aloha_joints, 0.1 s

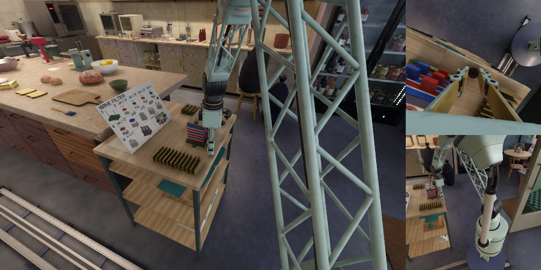R joints 4 30 116 1 34 -73, 693 -42 882, 0 1 -100, -93 37 0, 30. Torso joints 21. Base. Head -16 37. Camera 64 185 1465, 77 -23 -60, -28 -96 0
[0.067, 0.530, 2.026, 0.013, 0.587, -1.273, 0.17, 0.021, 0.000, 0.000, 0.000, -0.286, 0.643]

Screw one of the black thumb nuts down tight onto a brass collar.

[0.067, 0.505, 2.012, 0.012, 0.624, -1.272, 0.14, 0.021, 0.000, 0.000, 0.000, -0.284, 0.643]
